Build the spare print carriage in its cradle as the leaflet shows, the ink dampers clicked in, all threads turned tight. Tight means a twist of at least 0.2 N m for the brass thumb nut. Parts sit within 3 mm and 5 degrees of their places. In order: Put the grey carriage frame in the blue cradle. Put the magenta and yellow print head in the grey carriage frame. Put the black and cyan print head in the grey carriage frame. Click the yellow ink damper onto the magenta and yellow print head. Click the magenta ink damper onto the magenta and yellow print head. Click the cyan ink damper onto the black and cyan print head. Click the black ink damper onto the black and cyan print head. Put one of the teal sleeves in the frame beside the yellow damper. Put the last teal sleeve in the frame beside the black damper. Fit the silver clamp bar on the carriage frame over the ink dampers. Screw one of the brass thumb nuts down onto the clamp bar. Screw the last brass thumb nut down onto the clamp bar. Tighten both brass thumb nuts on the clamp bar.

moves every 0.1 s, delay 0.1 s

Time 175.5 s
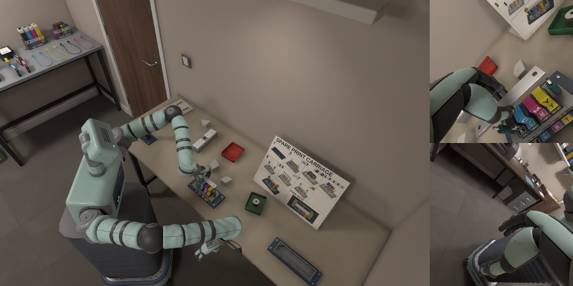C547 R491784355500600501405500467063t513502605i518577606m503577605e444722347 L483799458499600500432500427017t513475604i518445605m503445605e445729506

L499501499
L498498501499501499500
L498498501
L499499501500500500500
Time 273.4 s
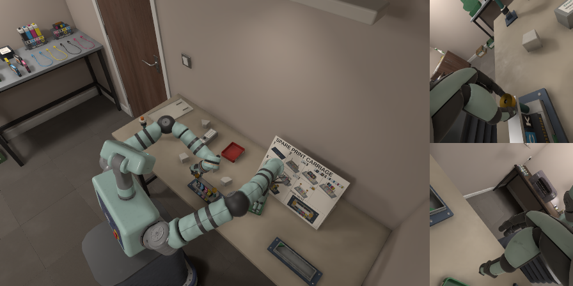C547 R549784412500600500443500418063t513502605i518577606m503577605e516721378 L472804468500600499584500445011t513477604i513444605m506462553e437729491

L499498501500556500500t499491498i501511497e496480494
L499498501500556500500t500490497i502512496
L499498501500555499500
L499499500500554499500
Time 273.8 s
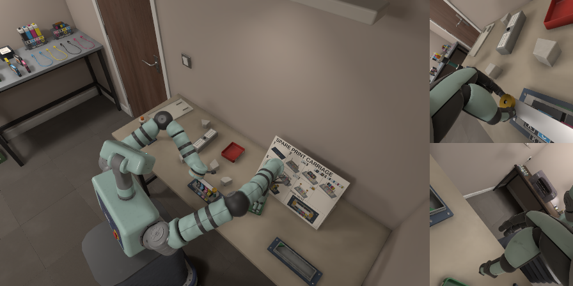C547 R549784412499600500443500418063t513502605i518577606m503577605e516721378 L472804469500600500513500401012t513478604i513445605m506462553e433719490

L500498500500554500500t500489497i501511497
L500498500500555500500e473493525
L500499500499555500500
L499498500499554500500
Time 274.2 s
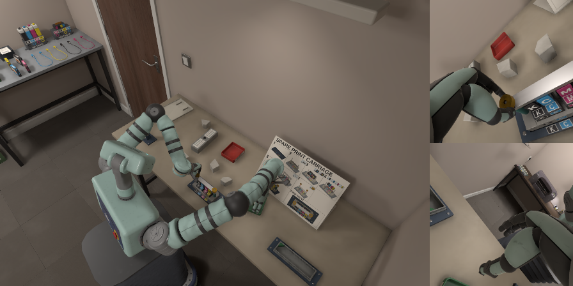C547 R549784412500600500443500418063t513502605i518577606m503577605e516722378 L472804469499600500434500425012t512478604i513445605m506462553e422715499

L499498500500554500500
L500499500500550500500
L499498500499531499500
L499498500499510499500
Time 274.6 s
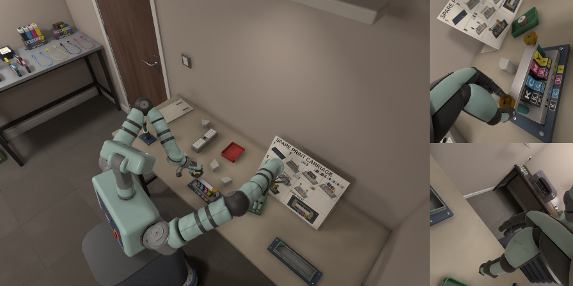C547 R549784412500600500443500418063t513502605i518577606m503577605e516722378 L472804469500600501401500484012t513478604i512445605m506462553e408717510

Lt500490498i502510497
Lt499494499i501506499
Lt499496499i501504499m500500501
Lm500500502
Lt500497499i501502499m500500501
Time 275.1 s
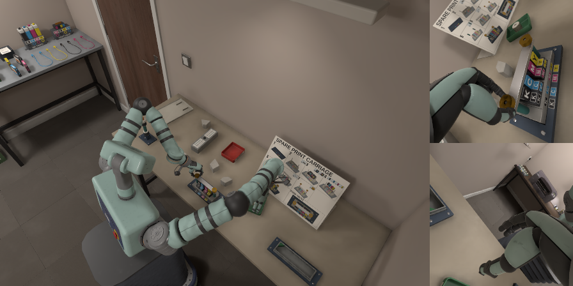C547 R549784412500600500443500418063t513502605i518577606m503577605e516722378 L472804469500600500401500485013t513479604i513444605m506463554e407717510

Lt500499500i500501500m500500499
Lt500501500i500499500
L499498500t500501500i500499500
L499498500t500502500i500498500
Lt500503500i500497500
Lt500504500i500495500m500501504
Lm500501506
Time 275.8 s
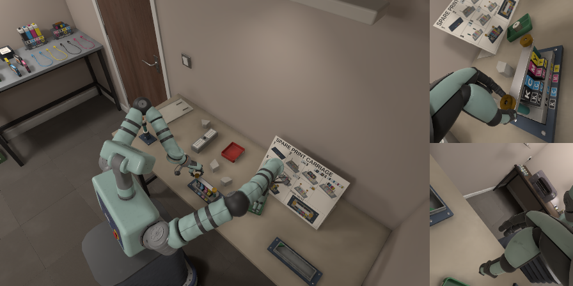C547 R549784412500600500443500418063t513502605i518577606m503577605e516722378 L472804469500600500401500485018t512482604i513440605m506463553e407717510

Lm500501506
Lm500500505
L499498499500496500500m500500504
L499497499500489500500
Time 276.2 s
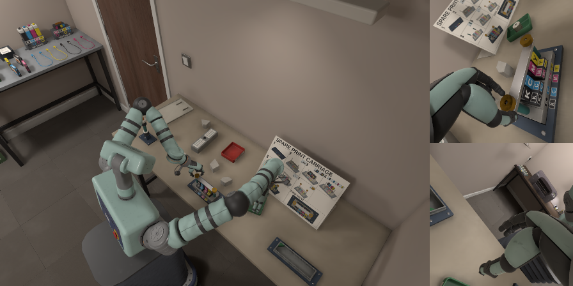C547 R549784412500600500443500418063t513502605i518577606m503577605e516722378 L472804469500600500402500483021t512484604i513438605m506464561e408717510

L499496499500476500500e517494488
L499496500500459500500e530492477
L499497499500448500500
L499498499500445500500
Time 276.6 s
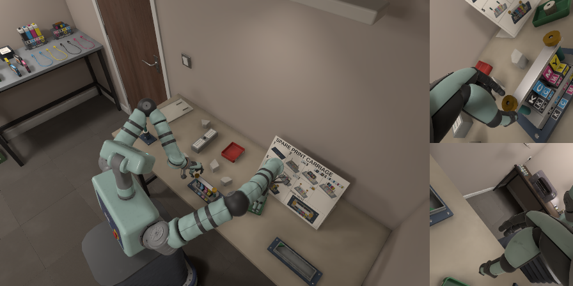C547 R549784412500600500443500418063t513502605i518577606m503577605e516722378 L472803469500600499426500433021t512484604i513438605m506464562e419714501

L499499499501444501500
L498499499501444501500
L498499499500444500500
L498499499500445500500
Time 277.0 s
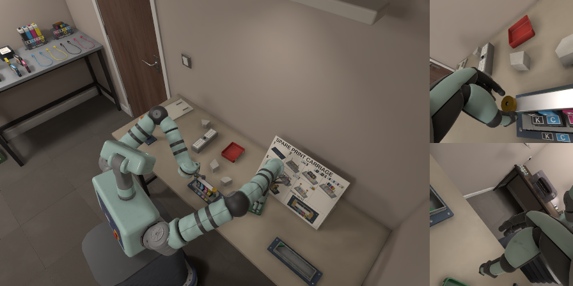C547 R549784412500600500443500418063t513502605i518577606m503577605e516722378 L472803469500600499503499400021t512484604i513438605m506464562e431718491

L498499499500445500500
L498499499500445500500
L498499500500446500500
L499499500500446500500e503527511
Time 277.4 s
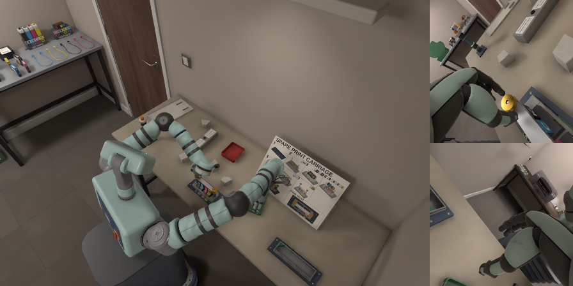C547 R549784412500600500443500418063t513502605i518577606m503577605e516722378 L472803468500600499577499437021t512484604i513438605m506464562e436726490

L498499500500446500500
L498499500500446500500
L499499500500445500500
L499499500500445500500
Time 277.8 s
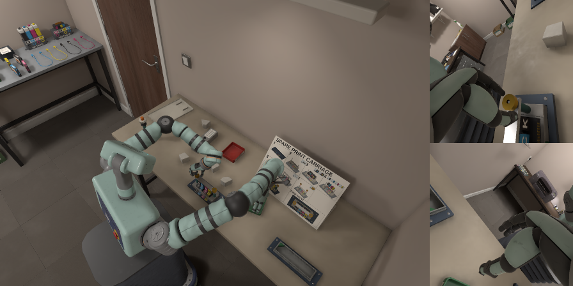C547 R549784412500600501443500418063t513502605i518577606m503577605e516721378 L472803468500600500599500516021t512484604i513438605m506464562e433738499

L498499500500445500500
L498500501500445500500
L499500501500445500500
L499499500500445499500
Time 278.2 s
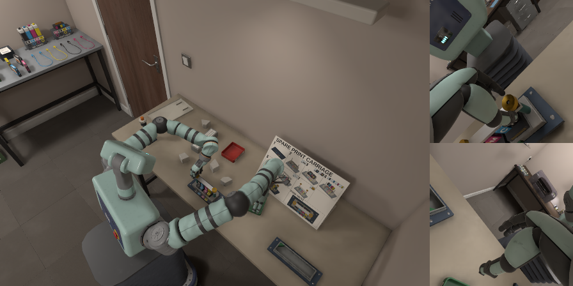C547 R549784412500600500443500418063t513502605i518577606m503577605e516721378 L472803468500600500553500585021t512484604i513438605m506464562e420752512

L499499499500445499500
L499499499500445499500e459522519
L499500500500445499500
L499501500500445499500
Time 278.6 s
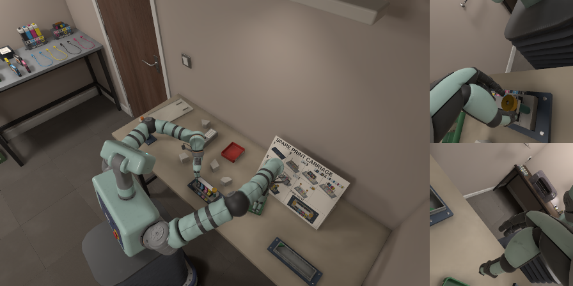C547 R549784412500600500443500418063t513502605i518577606m503577605e516722378 L472803469499600501471499596021t512484604i513438605m506464562e402760521

L499500499499457499500
L499499498499480499500
L500499498
hold
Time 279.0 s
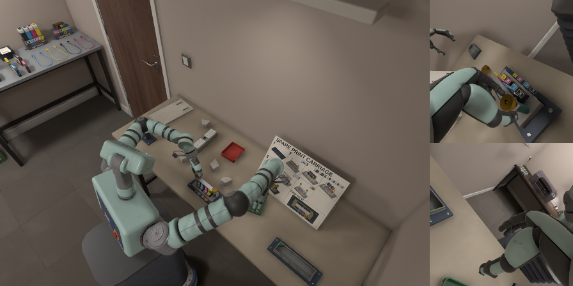C547 R549784412500600500443500418063t513502605i518577606m503577605e516722378 L472804469500600500437500577021t512484604i513438605m506464562e395761523

hold
Lt500495500i500504500
hold
L499499499501501499500t500495500i500504500
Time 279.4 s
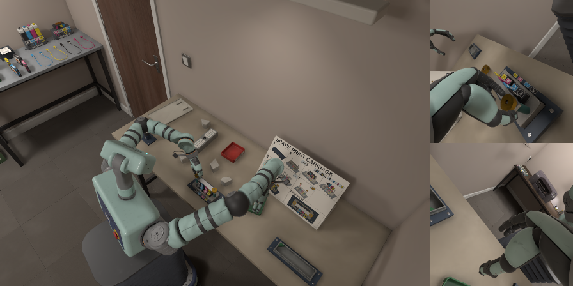C547 R549784412500600500443500418063t513502605i518577606m503577605e516722378 L472804469500600500437500578017t513481604i513441605m506464562e395761523

L499499499t500496500i500504500
Lt500501500i500504500
Li500504500
Lt500499500i500501500
L499499499500502500500t500494499i500504499
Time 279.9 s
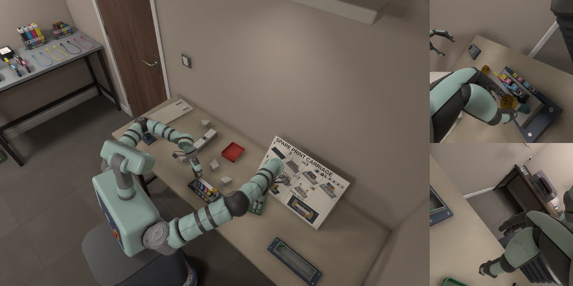C547 R549784412500600500443500418063t513502605i518577606m503577605e516722378 L472804469501600501438500578015t513481604i513444605m506464562e395761523

L499499499500509500500t501489498i501508498m500500498
L499498499500518500500t501487497i502511497m500500497
L499499499500533500500
L499499499500547500500t501487497i502512496m500500497
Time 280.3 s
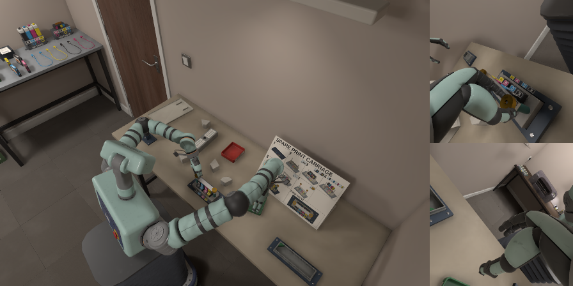C547 R549784412500600500443500418063t513502605i518577606m503577605e516722378 L472804469501600501456500590012t513478604i513445605m506464560e400761522

L499499499500554500500t500488497
L499499498500556500500m500500497
L499498498501555500500
L499498499501555499500
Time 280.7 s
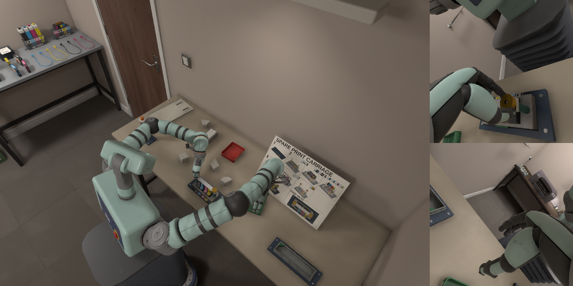C547 R549784412500600500443500418063t513502605i518577606m503577605e516722378 L472804468500600499535500594011t513478604i513445605m506464556e418754514

L499499499500556499500m500500498
L499499499501556500500
L499498500501555500500
L498498500501555499500m500499499
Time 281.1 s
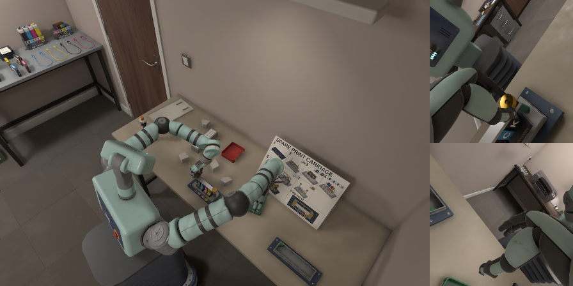C547 R549784412500600500443500418063t513502605i518577606m503577605e516721378 L472804468500600499593500536011t513478604i513445605m506464554e432741501

L498499500501556499500
L499499500501556499500
L499498501501556499500
L499498501500556500500
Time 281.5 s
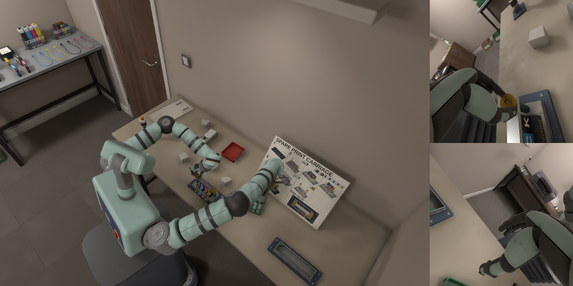C547 R549784412500600500443500418063t513502605i518577606m503577605e516722378 L472804468500600499589500455012t513478604i513445605m506463554e437729491

L499499500500556500500
L500498500500556499500
L500498501500555499500e487484507
L499498500500555499500
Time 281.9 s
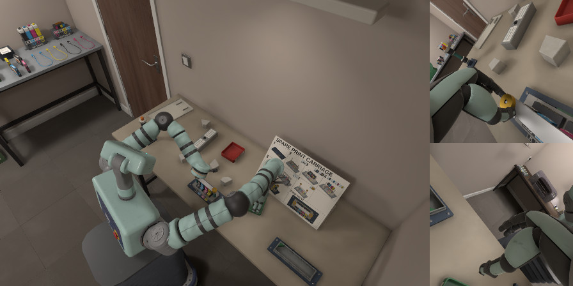C547 R549784412500600500443500418063t513502605i518577606m503577605e516722378 L472804469499600500524500403012t512478604i513445605m506463554e433719490

L499499500500555500500
L500499500500551500500
L499498500500531500500
hold
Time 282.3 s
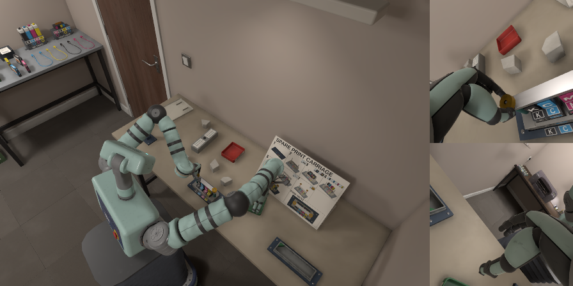C547 R549784412500600500443500418063t513502605i518577606m503577605e516722378 L472804469499600501449500414012t512478604i513445605m506463554e425715496

hold
hold
Lt501491498i501509498m500500499
Lt500497499i500503499m500500499
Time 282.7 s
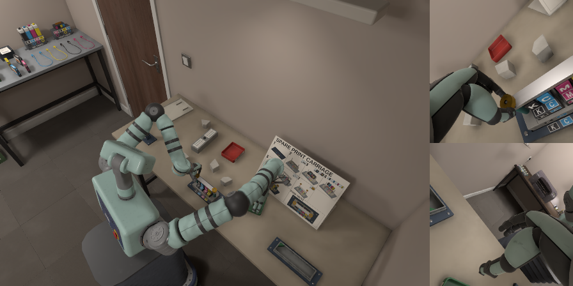C547 R549784412500600500443500418063t513502605i518577606m503577605e516722378 L472804469499600501446500416012t512478604i513445605m506463553e425714496

Lt500501500i500499500m500500501
Lt500501500i500499500m500500501
Lt500502500i500498500
Lt500502500i500498500
L499499500t500504500i500496500
Lm500500502
Li500497500m500501505
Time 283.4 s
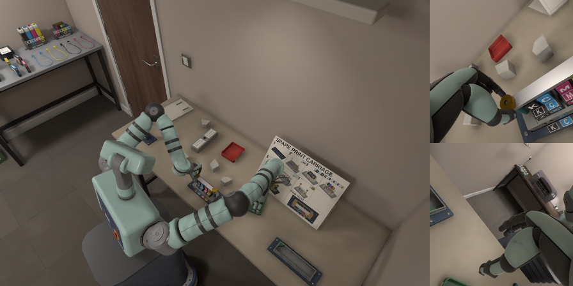C547 R549784412500600500443500418063t513502605i518577606m503577605e516721378 L472804469499600501447500415018t512482604i513440605m506463554e425715496

Lm500500505
L499498499500499500500m499500505
L499497499500493500500i500499500m499500504
L499496500500485499500
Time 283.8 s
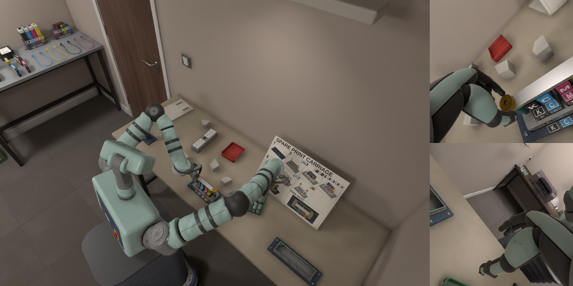C547 R549784412500600500443500418063t513502605i518577606m503577605e516721378 L472804469499600501448500414021t512484604i513438605m505463560e426714495

L499496500500472499500
L499497500500460500500
L499499499500455500500m500500501
L499500499500455500500
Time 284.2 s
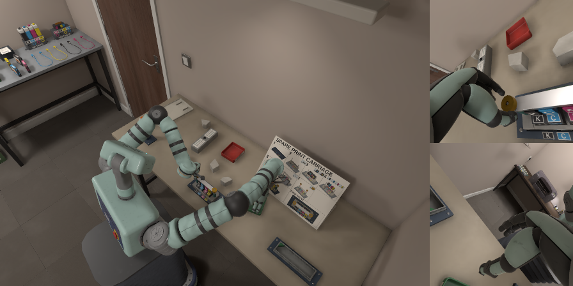C547 R549784412500600500443500418063t513502605i518577606m503577605e516722378 L472803469500600500495500400021t512484604i513437605m505464562e432717490

L498501500500456500500
L498501500500459500500e510521501
L498501500500475500500
L498500500500492500500
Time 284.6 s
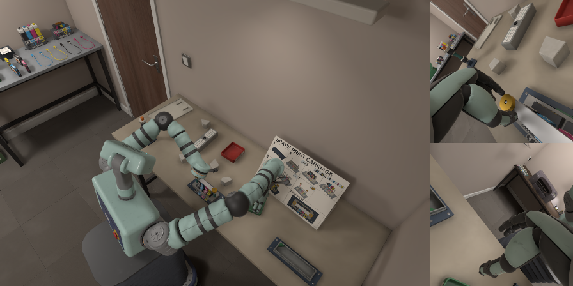C547 R549784412500600500443500418063t513502605i518577606m503577605e516721378 L472804469500600500555500416021t512484604i513437605m505464562e436724489

hold
hold
L498498500t501497500i500502500
L498498501t501495500i500504500
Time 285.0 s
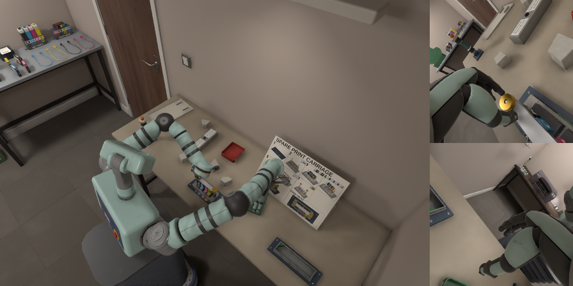C547 R549784412500600500443500418063t513502605i518577606m503577605e516721378 L472804468500600500557500418021t512484604i513437605m505464562e436724489

L498498501i500504500
L498499501501501500500t500496500i500504500
L498499500t500496500i500504500
Lt500501500i500504500
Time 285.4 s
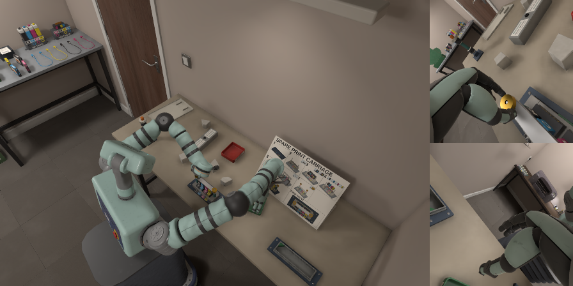C547 R549784412500600500443500418063t513502605i518577606m503577605e516721378 L471804469499600500556501417015t513480604i513441605m505464562e436724489

Li500505500
L498499501499502499500t500497499i500502499
L499499500499509499500t501491498i501507498m500500498
L499498500500518500500t501490498i501507498m500500497
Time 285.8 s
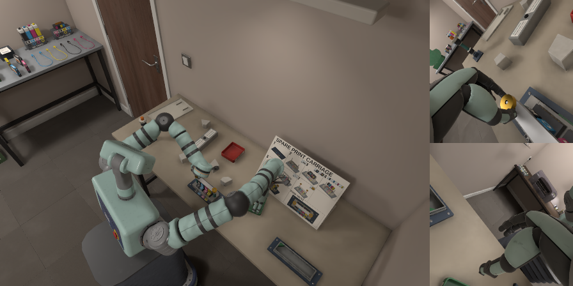C547 R549784412500600500443500418063t513502605i518577606m503577605e516721378 L471804469500600500554500416013t513479604i513444605m505464562e436724489

L499498500501533500500
L499498501500548500500i501507498m500500497
L499498501500554500500t499492498i501508498
L498499501500551500500t499490498i502510498m500500497
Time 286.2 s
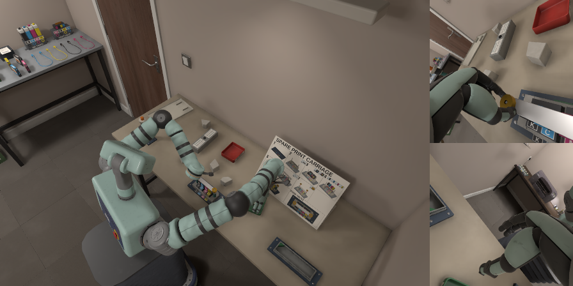C547 R549784411499600501443500418063t513502605i518577606m503577605e516721378 L472804469500600500498500400011t514478604i513445605m505463559e431717491

L498498500500531500500t499488497i502511497
L498498500500510500500t498487496i502512496m500500497
Lt497487496i502514495
Li502513496m500500498
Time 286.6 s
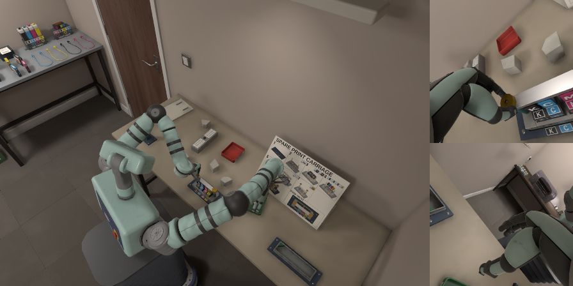C547 R549784412500600500443500418063t513502605i518577606m503577605e516721378 L471804469500600501461500408011t516477604i513445605m505463555e427715494

Lm500499498
hold
hold
hold
L499498500
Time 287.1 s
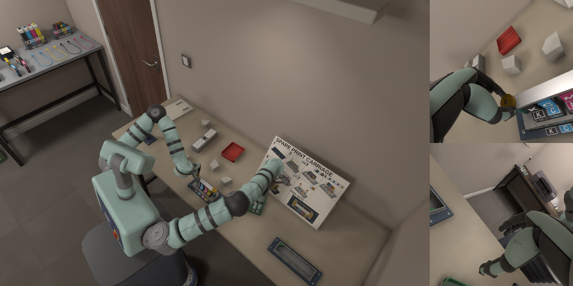C547 R549784412500600500443500418063t513502605i518577606m503577605e516721378 L471804469500600501461500408012t515478604i513444605m505462553e427715494

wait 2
Lt498493498i501507498
Lt501500500i500501500
Lt500501500i500499500
L498497500t500501500i500498500
Lt499502500i500498500
L499499500t499502500i500497500
L499499500t499503500
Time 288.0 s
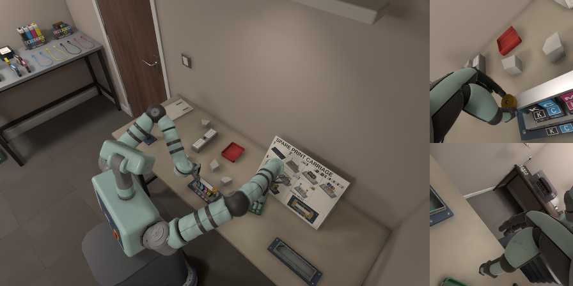C547 R549784412500600500443500418063t513502605i518577606m503577605e516721378 L471804469500600501461500408016t515480604i513441605m505462553e427715494

Lt499503500i500497500m500501503
Lt499503500m500500505
Lt498502500m500500505
L499498500i499499500m500500505
